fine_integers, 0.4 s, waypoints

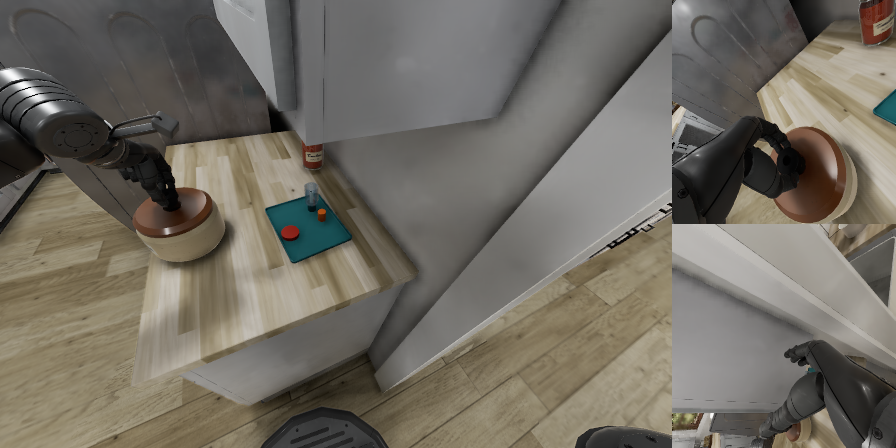R 249 -191 541, 79 61 -2, 56 -74 -37, 96, tips 15 -12 123, 21 106 124, 4 106 125, -13 107 122, -28 104 102. L 629 206 148, 1 0 -100, -100 -8 -1, 35, tips 16 -21 124, 23 -71 125, 6 -71 125, -10 -43 56, -22 -42 51. Base. Camera 181 -24 460, 66 -22 -72, -26 -96 6
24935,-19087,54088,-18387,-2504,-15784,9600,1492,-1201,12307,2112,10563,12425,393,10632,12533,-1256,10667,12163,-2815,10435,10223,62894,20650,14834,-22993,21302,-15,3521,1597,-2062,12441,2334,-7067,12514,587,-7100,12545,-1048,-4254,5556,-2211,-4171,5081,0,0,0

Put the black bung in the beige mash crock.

24935,-19096,54088,-18383,-2508,-15790,9600,1492,-1201,12307,2113,10562,12425,393,10631,12533,-1256,10666,12164,-2815,10434,10224,62896,20647,13620,-22934,21251,-47,2027,1706,-3479,12140,2232,-6354,12350,592,-6412,12402,-1073,-4250,5556,-2157,-4127,5147,-10,-16,1
